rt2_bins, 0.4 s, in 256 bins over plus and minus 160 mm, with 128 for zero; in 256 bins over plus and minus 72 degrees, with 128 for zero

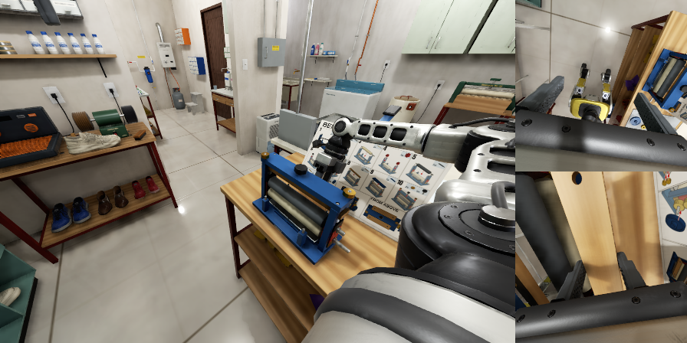R 325 -509 116, 2 36 -93, -5 -93 -36, 50. L 403 15 531, 0 0 -100, 0 -100 0, 110. Base. Head -40 34. Camera 108 -57 496, 63 -53 -56, -64 -77 0

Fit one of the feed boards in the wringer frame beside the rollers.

0 126 147 117 130 128 129 156 128 128 128 128 128 128 0 128 128 128 128 128
